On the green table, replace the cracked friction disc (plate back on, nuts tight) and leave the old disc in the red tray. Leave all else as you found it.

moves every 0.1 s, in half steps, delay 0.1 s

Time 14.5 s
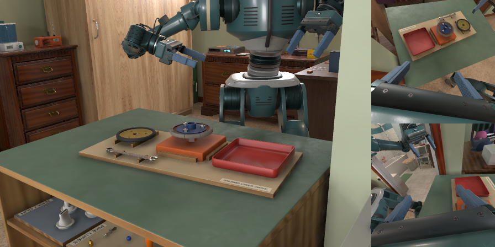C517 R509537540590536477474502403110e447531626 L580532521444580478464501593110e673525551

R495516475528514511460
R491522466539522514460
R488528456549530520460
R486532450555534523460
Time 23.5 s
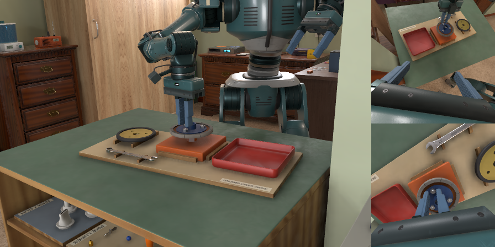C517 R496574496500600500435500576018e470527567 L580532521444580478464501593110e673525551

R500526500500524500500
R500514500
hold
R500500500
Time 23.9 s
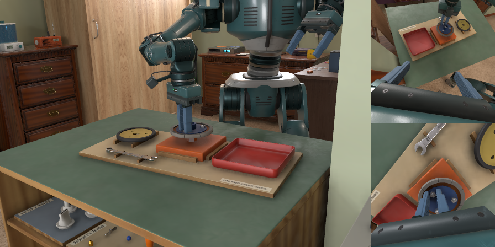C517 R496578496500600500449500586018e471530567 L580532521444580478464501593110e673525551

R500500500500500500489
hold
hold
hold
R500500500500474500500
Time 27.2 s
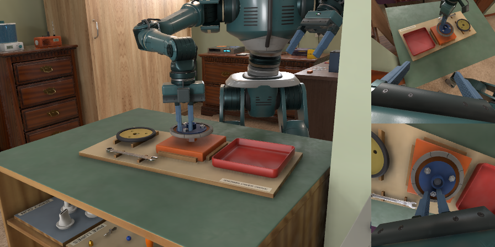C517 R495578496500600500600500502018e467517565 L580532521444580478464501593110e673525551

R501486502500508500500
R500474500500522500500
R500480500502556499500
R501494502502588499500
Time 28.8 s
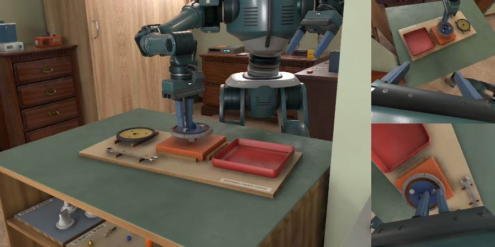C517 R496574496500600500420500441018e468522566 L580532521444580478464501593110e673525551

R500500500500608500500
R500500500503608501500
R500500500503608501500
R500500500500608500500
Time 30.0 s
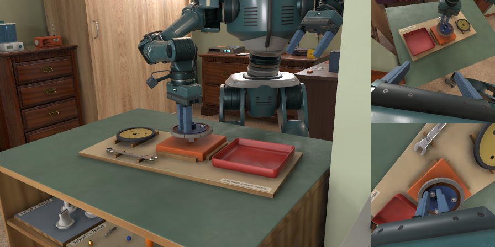C517 R496578496500600500449500586018e470528567 L580532521444580478464501593110e673525551

hold
hold
hold
R498500501500492500500
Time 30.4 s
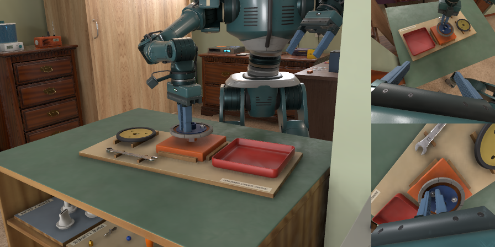C517 R496578496500600500449500586012e470528567 L580532521444580478464500593110e673525551

R498500501500454500500
R498500501500412500500
R498498501500392500500
R498498501500388500500
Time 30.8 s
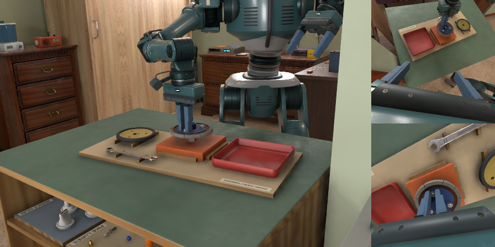C517 R496578496500600500417500556012e470527567 L580532521444580478464501593110e673525551

R498498501498388501500e497494499
R500498500498388501500
R500498500498388501500
R500498500500386500500
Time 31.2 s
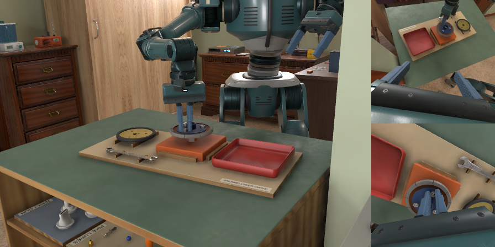C517 R496578496500600500403500476012e469525567 L580532521444580478464501593110e673525551

R500498500500388500500
R500498500499388498500
R500498500499388498500
R500498500498388501500
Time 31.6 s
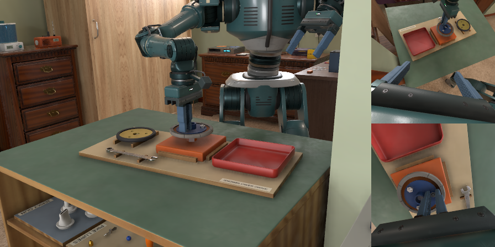C517 R496578496500600500453500412012e468522566 L580532521444580478464501593110e673525551

R500498500498388501500
R500498500497388499500
R500498500499388498500
R500498500500388500500
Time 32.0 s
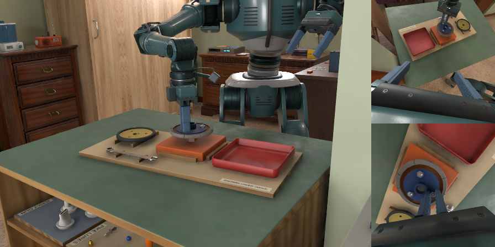C517 R496578496500600500534500406012e467520566 L580532521444580478464500593110e673525551

R500498500498388501500
R500498500498386501500
R500498500498386501500
R500498500500396500500
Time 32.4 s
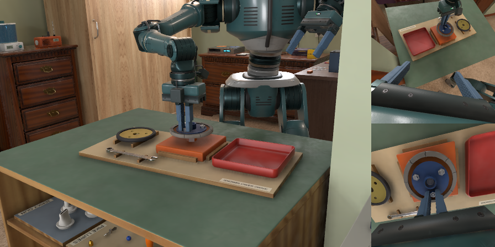C517 R496578496500600500593500463012e467518566 L580532521444580478464501593110e673525551

R500498500500434500500
hold
hold
hold
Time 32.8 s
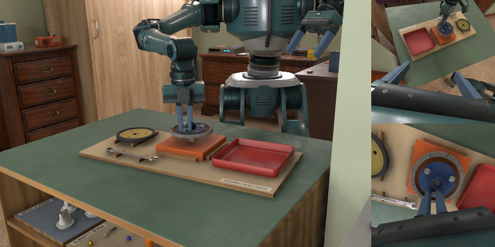C517 R496578496500600500600500501012e467517566 L580532521444580478464501593110e673525551

hold
hold
R500496500
hold
hold
R500496500500500500510
R500496500500500500506
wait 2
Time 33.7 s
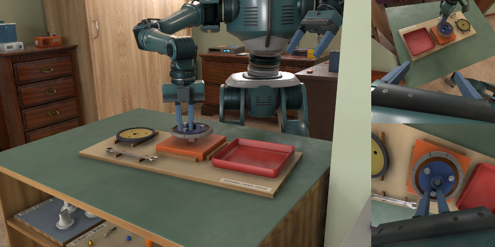C517 R496577496500600500600500501018e467517565 L580532521444580478464501593110e673525551

R500494500500504500500
R500480500500512500500
R500476500500536500500
R501488502500574500500
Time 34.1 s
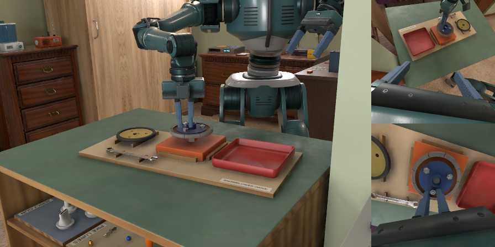C517 R496575496500600500600500494018e466516565 L580532521444580478464501593110e673525551

R500498500500600500500
R500502500502608499500
R500502500502608499500
R500500500502608499500
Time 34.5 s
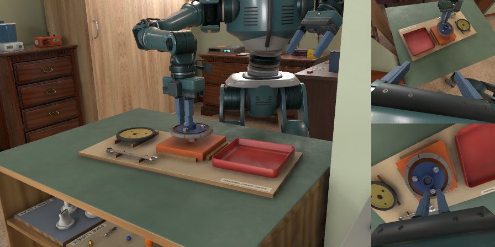C517 R496574496500600500571500429018e466517566 L580532521444580478464501593110e673525551

R500500500500608500500
R499500503501608502500e504516502
R501500502502608499500
R500500500502608499500
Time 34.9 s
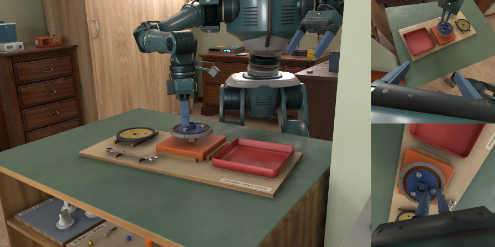C517 R496574497500600500498500400018e467519566 L580532521444580478464501593110e673525551

R500502500500608500500
R500500500501608502500
R500500500501610502500
R500500500500610500500
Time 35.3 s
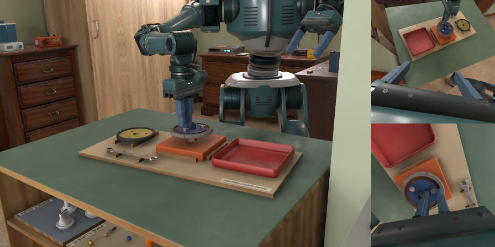C517 R496574496500600500426500433018e467521566 L580532521444580478464501593110e673525551

R500502500500608500500
R500500500502606499500
R500500500502608499500
R500500500500610500500
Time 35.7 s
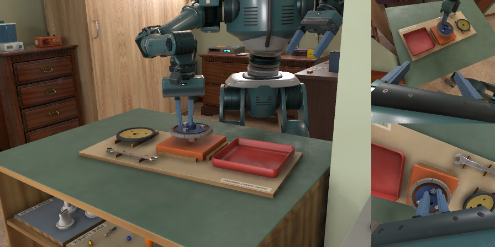C517 R496574496500600500400500507018e468523566 L580532521444580478464501593110e673525551

R500500500501608502500
R500500500503608501500
R500508500502588499500
R500522500500554500500
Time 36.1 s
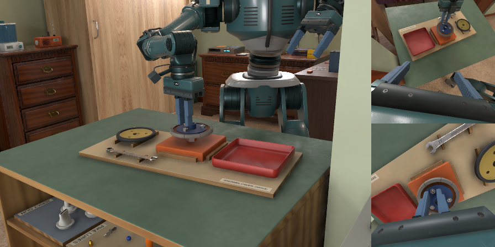C517 R496574496500600500435500576018e469525566 L580532521444580478464501593110e673525551

R500524500500524500500
hold
hold
hold
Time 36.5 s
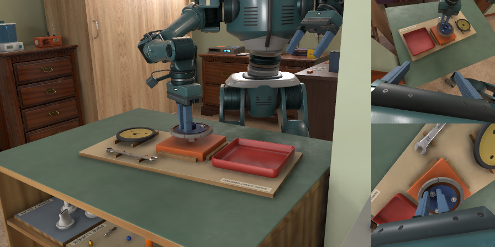C517 R496578496500600500449500586018e470528567 L580532521444580478464501593110e673525551

R500500500500500500489
hold
hold
hold
R498500501500474500500
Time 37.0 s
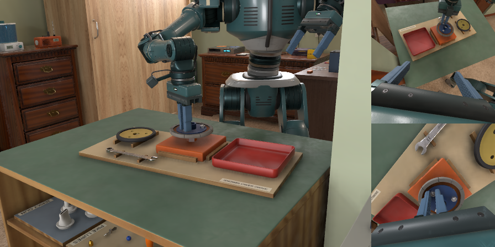C517 R496578496500600500449500586012e470528567 L580532521444580478464500593110e673525551

R498500501498430501500
R498500501498400501500
R498500501498390501500
R498500501500388500500
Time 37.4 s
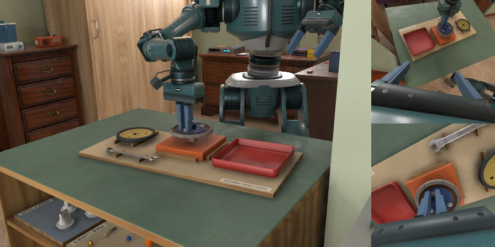C517 R496578496500600500417500556012e469526567 L580532521444580478464500593110e673525551

R500500500500388500500
R500500500498388501500
R500500500497388499500
R500500500499388498500
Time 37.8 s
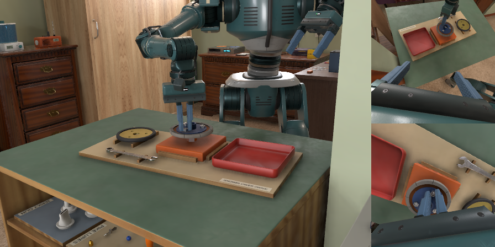C517 R496578496500600500403500476012e468523566 L580532521444580478464501593110e673525551

R500500500500386500500
R500498500500386500500
R500498500500388500500
R500498500498388501500
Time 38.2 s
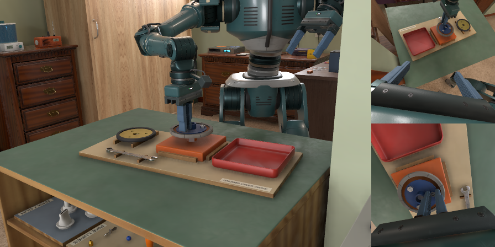C517 R496578496500600500453500412012e468521566 L580532521444580478464500593110e673525551

R500498500498388501500
R500498500500388500500
R500498500499388498500
R500498500499388498500
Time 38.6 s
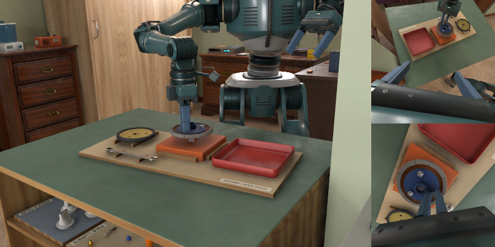C517 R496578496500600500534500406012e467519566 L580532521444580478464500593110e673525551

R500498500498386501500
R500498500498388501500
R500498500500388500500
R500498500500412500500
